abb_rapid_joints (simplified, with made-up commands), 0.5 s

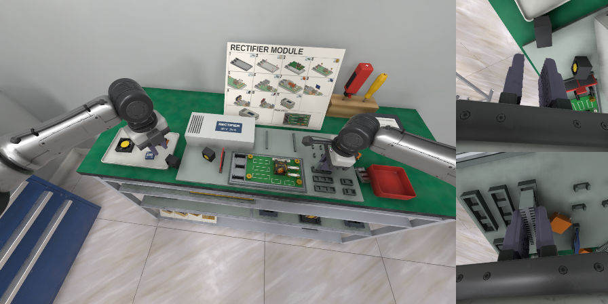R joints 87 64 -99 105 86 -79 -37, 495 -366 60, 0 1 -100, 98 -21 0, 12. L joints 89 38 -86 95 89 -94 -82, 555 180 151, 0 0 -100, 64 -76 0, 21. Torso joints 281. Camera 230 -6 588, 55 -5 -84, -9 -100 0
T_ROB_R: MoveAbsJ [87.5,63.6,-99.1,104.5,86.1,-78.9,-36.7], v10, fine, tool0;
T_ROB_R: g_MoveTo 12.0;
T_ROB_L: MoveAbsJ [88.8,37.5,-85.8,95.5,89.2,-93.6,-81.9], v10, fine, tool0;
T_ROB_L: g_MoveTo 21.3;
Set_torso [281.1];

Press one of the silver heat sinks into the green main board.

T_ROB_R: MoveAbsJ [92.6,56.0,-96.7,105.5,90.3,-84.9,-28.7], v200, fine, tool0;
T_ROB_R: g_MoveTo 0.0;
